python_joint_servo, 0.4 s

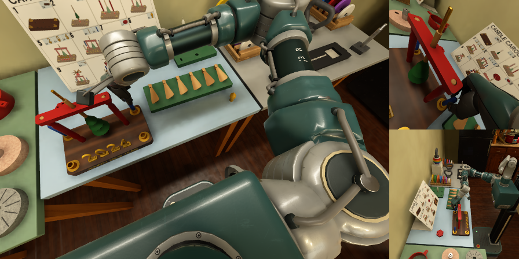R joints 91 31 -93 121 58 -71 65, 461 59 914, -2 -2 -100, 86 52 -3, 3, tips 15 34 124, 16 59 125, 6 44 71, -10 41 63, -21 40 57. Torso joints 620. Base. Camera 109 -26 1319, 38 -17 -91, -40 -92 0
arm.servo_j([1.590, 0.537, -1.615, 2.116, 1.007, -1.246, 1.138])
arm.gripper.move(0.003)
arm.move_thumb(0.015, 0.034, 0.124)
arm.move_index(0.016, 0.059, 0.125)
arm.move_middle(0.006, 0.044, 0.071)
arm.move_ring(-0.010, 0.041, 0.063)
arm.move_little(-0.021, 0.040, 0.057)
torso.move(0.620)
base.move(0.000, 0.000, 0.000)

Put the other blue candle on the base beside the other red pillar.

arm.servo_j([1.585, 0.536, -1.618, 2.114, 1.000, -1.244, 1.140])
arm.gripper.move(0.000)
arm.move_thumb(0.015, 0.035, 0.124)
arm.move_index(0.017, 0.057, 0.125)
arm.move_middle(0.006, 0.044, 0.070)
